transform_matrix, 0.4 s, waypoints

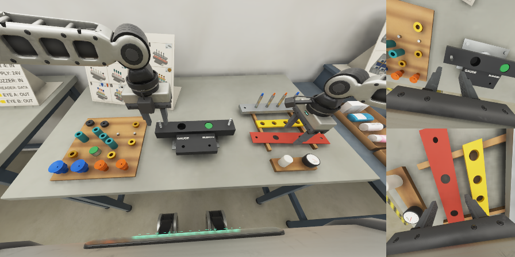R 375 -391 37, 0 0 -100, 100 -7 0, 66. L 388 94 122, 0 -1 -100, -1 -100 1, 41. Base. Head -3 52. Camera 115 -4 426, 61 -3 -79, -5 -100 0
right matrix: 0.066 0.998 -0.001 0.375 0.998 -0.066 -0.002 -0.391 -0.002 -0.001 -1.000 0.037; gripper: 0.066
left matrix: 1.000 -0.008 0.002 0.388 -0.008 -1.000 -0.005 0.094 0.002 0.005 -1.000 0.122; gripper: 0.041
base: 0.000 0.000 0.000
head: -0.053 0.909

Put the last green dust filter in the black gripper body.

left matrix: 1.000 -0.008 -0.002 0.364 -0.008 -1.000 0.000 0.258 -0.002 0.000 -1.000 0.106
head: -0.053 0.908
